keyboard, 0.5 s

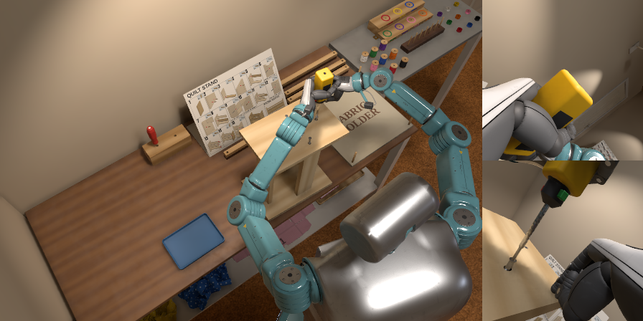R 237 1191 943, -50 86 -1, -83 -48 29, 0, tips 21 44 80, 18 44 123, 6 44 75. L 269 1025 881, 94 -7 34, 34 0 -94, 0, tips 19 -39 119, 21 -51 122, 5 -40 119. Base. Camera 2397, -2 86 51, 100 2 0

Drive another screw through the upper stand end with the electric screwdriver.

L> f3
